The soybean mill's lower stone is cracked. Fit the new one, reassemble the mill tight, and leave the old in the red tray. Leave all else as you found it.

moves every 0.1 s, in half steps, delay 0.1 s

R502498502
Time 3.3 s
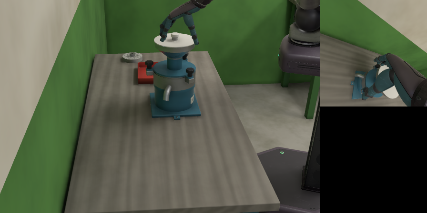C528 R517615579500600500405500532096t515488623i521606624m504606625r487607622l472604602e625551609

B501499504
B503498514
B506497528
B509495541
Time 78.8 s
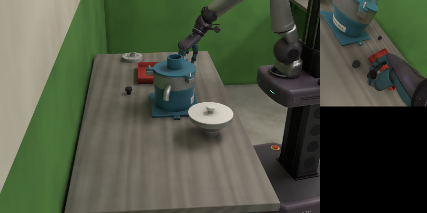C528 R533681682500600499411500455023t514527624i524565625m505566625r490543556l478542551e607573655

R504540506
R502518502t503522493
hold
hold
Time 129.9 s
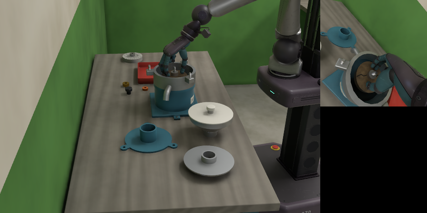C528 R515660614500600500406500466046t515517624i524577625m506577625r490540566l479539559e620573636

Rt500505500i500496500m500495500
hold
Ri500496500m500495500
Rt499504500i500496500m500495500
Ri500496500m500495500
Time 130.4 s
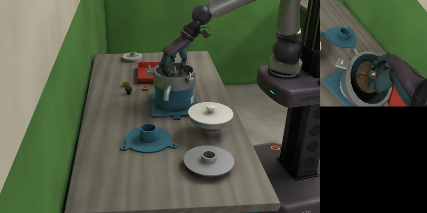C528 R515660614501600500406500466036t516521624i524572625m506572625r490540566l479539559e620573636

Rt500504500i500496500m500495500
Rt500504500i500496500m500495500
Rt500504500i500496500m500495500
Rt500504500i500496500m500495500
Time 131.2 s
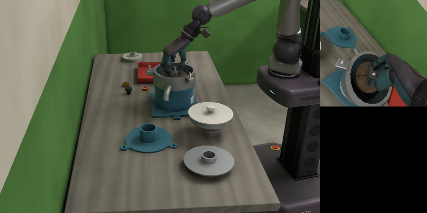C528 R515659614500600500406500466024t515526625i524564626m506566626r490540566l479539559e620573636

Rt502525492i498490496m500487495r500500497l500500497
Rt502525492i498489496
Rr500500497l501501497
Rm499488495r500500497
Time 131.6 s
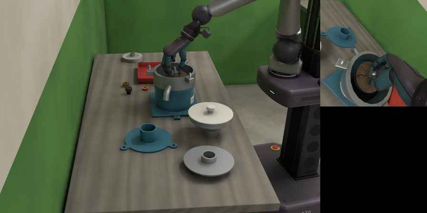C528 R515660614501600500406501466019t515529624i523563625m506563625r490540563l479539557e620573636

Rt503525491m499487495l501501498
Rt503526491i499489497r500500497l500500498
Rt503526490i499488496l500500498
Rt502527490i498488496r500501497l500500498
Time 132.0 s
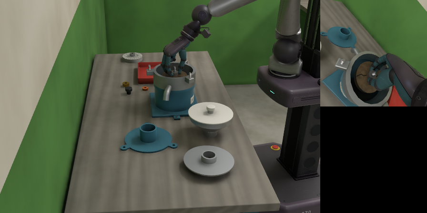C528 R515660614501600500406500466019t515529624i524563625m505563625r490540559l479540554e620573636

R502488502i498487496m500486494l500501498
R502470502t502528489i498487495
R502452502t503530488i498486495m500485493r499501499l500501499
R500442502t503532486i497485494m500483492
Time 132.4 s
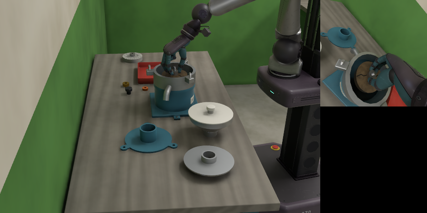C528 R515657614501600500406501466019t515530624i524563625m506563625r490541557l479541552e621573636

R500438502r500501499
R500438502r500502499
R502436502
R502434502
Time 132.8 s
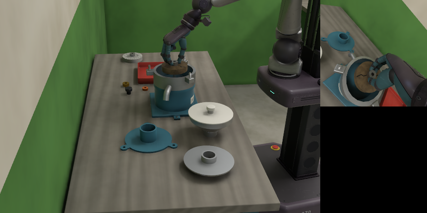C528 R515647614500600500406500466019t515530624i524563625m507564625r490543556l478542551e623572639

R499438512
R495448528500504500500
R489470557500508500500e498500504
R480492587500512500500e490500502
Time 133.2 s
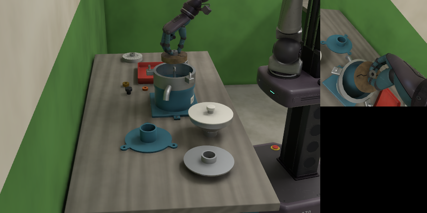C528 R514638616501600500406501467019t515530624i524563625m507564625r490543556l478542551e625571641

R473512611500516500500e480502501
R472528623500520500500e470504499
R472538625500524502500e464508496
R472546625500524502500
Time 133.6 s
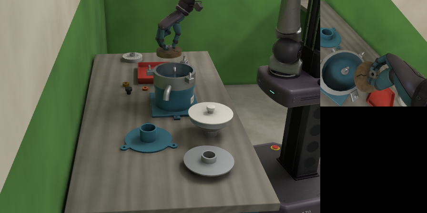C528 R509641635501600500403501476019t515530624i524563625m507564625r490543556l478542551e622571641

R472548623500526502500t504531487
R472552623500526500500
R473556619500526500500
R473560617500526500500
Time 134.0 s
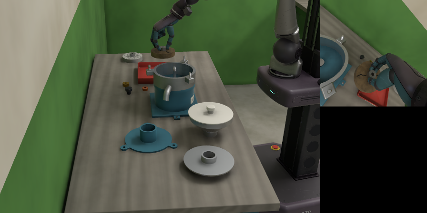C528 R503650656500600500400500491019t515530624i524563625m507564625r490543556l478542551e614573640

R473564617500526500500
R473566613500524500500e422530510
R477572607502522502500e423532516
R480576595502518502500e427534521
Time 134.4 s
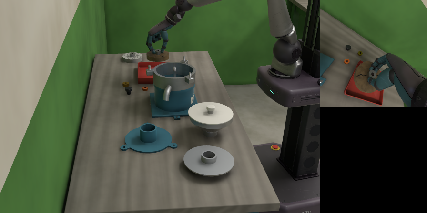C528 R498661675501600500400501506019t515530624i524563625m507564625r490543556l478542551e601577641

R485574573500514502500
R492566544500508500500
R497548518500504500500
R500526506
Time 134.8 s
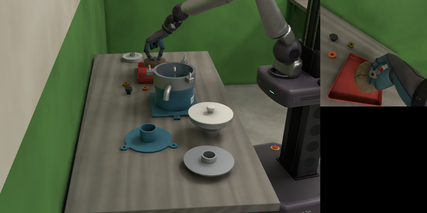C528 R495674687500600500401500514019t515530624i524563625m507564625r490543556l478542551e590582645

hold
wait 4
R502496500
R502496498
hold
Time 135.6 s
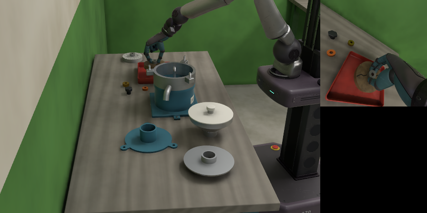C528 R495677687500600500401500514019t515530624i524563625m507564625r490543556l478542551e588583646

hold
hold
R502508502
R502522500
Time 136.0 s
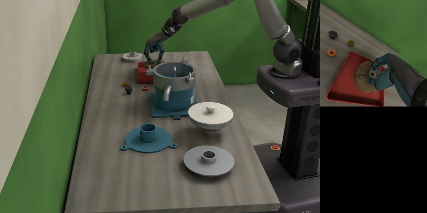C528 R495677687500600500401500514019t515530624i524563625m507564625r490543556l478542551e589583646

R502536502
R502540500
R502536500
R502528500
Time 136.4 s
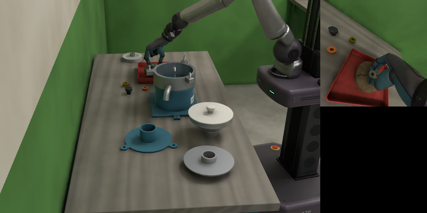C528 R495683687500600500401500514019t515530624i524563625m507564625r490543556l478542551e586584647

R502516502
R502508500
R502500502
hold
